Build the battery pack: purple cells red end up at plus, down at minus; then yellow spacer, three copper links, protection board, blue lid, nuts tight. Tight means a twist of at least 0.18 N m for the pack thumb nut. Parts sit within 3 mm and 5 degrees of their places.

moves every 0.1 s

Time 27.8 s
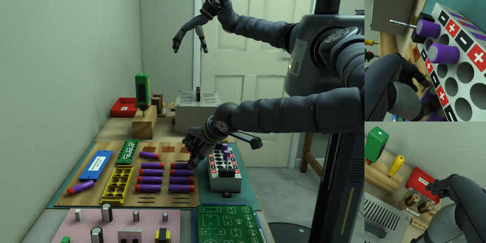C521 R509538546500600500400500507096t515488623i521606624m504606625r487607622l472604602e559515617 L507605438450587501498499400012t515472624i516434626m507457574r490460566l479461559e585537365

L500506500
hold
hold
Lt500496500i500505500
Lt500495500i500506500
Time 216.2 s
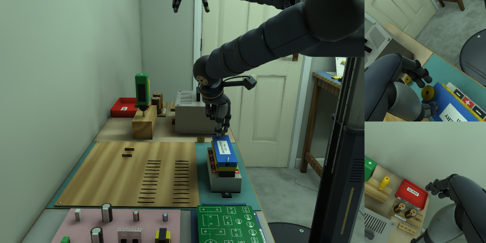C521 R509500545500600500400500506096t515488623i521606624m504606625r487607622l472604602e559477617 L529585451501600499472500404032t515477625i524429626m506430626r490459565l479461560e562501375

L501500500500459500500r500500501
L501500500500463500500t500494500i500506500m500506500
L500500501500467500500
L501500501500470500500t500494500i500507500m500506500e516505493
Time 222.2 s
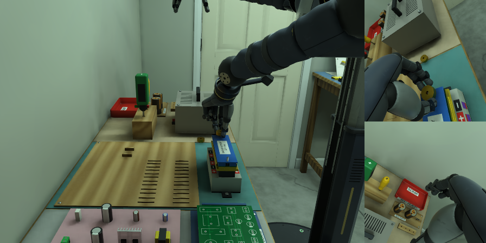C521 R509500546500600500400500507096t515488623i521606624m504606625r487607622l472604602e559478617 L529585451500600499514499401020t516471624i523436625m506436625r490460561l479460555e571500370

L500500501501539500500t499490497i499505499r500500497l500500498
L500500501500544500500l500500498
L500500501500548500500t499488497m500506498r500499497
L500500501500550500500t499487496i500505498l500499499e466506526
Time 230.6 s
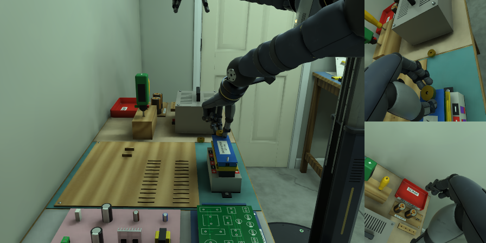C521 R509501546500600500400500507096t515488623i521606624m504606625r487607622l472604602e559478617 L529585451500600500540500409024t515473624i524434625m506434625r490460566l478461559e574500369

L500499500500478500500t500501500i500504500m500505500e514512496
Lt500501500i500504500m500500499
L499500499500497500500i500504500m500500499
Lt500498500i499500500m500503499
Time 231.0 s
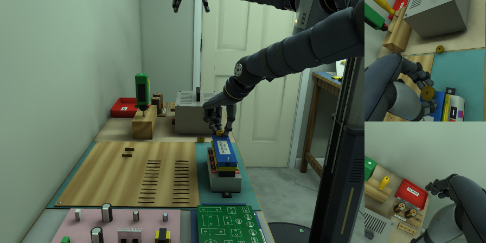C521 R509500546500600500400500507096t515488623i521606624m504606625r487607622l472604602e559477617 L529585452500600500558500418022t515473625i524437625m507435625r490460566l478461559e578503368

Lt500493498i499502499m500505499r500500499
Lt501490498i499503499m499506499r500500497l501500497
L501501499500508500500t501490498i499505499m499506498
L500501500499519500500t500491498m499507498r500500497e490492502
L500501500499527500500i499506498m500507497r500500497l501500498
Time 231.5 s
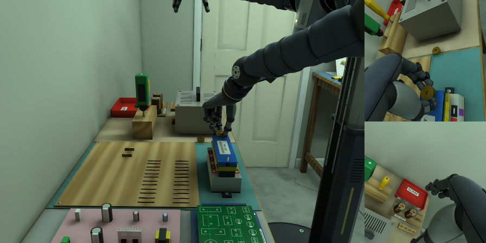C521 R509500546500600500400500507096t515488623i521606624m504606625r487607622l472604602e559477617 L529585451500600500547500412019t516470624i523437625m506436626r490460563l479461557e576502368

L500501499500530500500t499490497m500508497l501500498
L500501499500532500500t500488496i499506498r500500497l500500498
L500500499500535500500t499487496r500500497l500500498
L500500500501539500500l500500498
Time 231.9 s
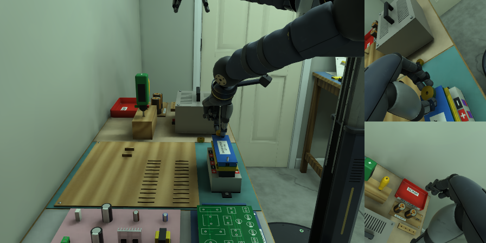C521 R509500546500600500400500507096t515488623i521606624m504606625r487607622l472604602e559477617 L529585451500600499501499400018t516470624i523438625m506437625r490460560l479461554e569502371

L500500500500545500500r500499498l500499498
L500500500500549500500l500499498e466507523
L500500501500551500500t499489497r500499499
L500500501500551500500t499491498i500504499m500506498r500499499l500499499
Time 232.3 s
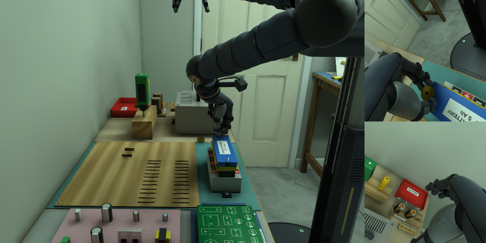C521 R509500545500600500400500507096t515488623i521606624m504606625r487607622l472604602e559477617 L529585451500600500436500423018t515471624i523438625m506437625r490460558l479460552e556505380

L500500501499551500500t499489497m500506498e465503532
L500500501499551500500t499487496i500505498m500507497r499499499l500499499
L500500501500551500500t499486496r499499499
L501500501500551500500e474498532
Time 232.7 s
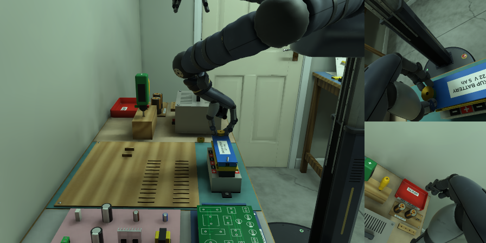C521 R509500546500600500400500507096t515488623i521606624m504606625r487607622l472604602e559477617 L529585451500600500401500487018t515471624i524439625m506437625r490458556l478459551e544506393

L501500501499552501500i499504499r500498499e476491530
L501500501499552501500
L501500502500551500500e484493524
L501500501500545500500t499491498i499503499m500504499
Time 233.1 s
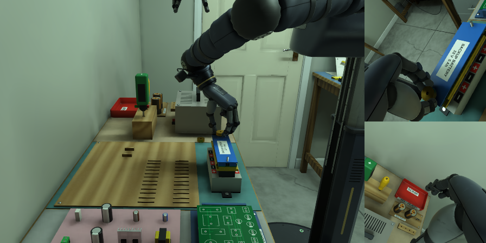C521 R508500546500600500400500507096t515488623i521606624m504606625r487607622l472604602e559478617 L529585451500600500419500559018t516471624i524438625m506437625r490457556l478458551e535503404

L502500501500532501500t499499500i500501500m500501500r500501500
L502500501500510501500t500501500i500499500m500499500
L502500501500479500500t499502500i500498500m500498500
L501501501500456500500t499503500i500497500m500496500e509505485
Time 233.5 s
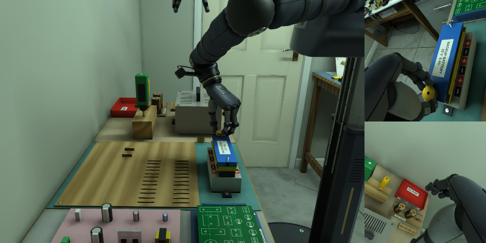C521 R509500546500600500400500507096t515488623i521606624m504606625r487607622l472604602e559478617 L529585451500600500428500570022t516473625i524437625m506436625r490458556l478458551e534503405

L500501500500448501500t499504500i500495500m500494500r500500502l500501501
L500500499500447501500i500494500r500501504
L501500499500447500500t500502500i500496500l500501504e521503471
L500500500501447500500r500501506
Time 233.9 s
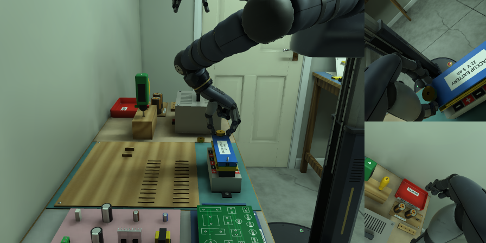C521 R509500546500600500400500507096t515488623i521606624m504606625r487607622l472604602e559478617 L529585451500600499400500498032t515477625i524431625m506430625r490459559l478460552e541505395

L500500500501447500500l501501506e528498467
L500500499500448500500
L500500499500448501500r500500502l500500503
L501500500500447501500r500500502l500500502
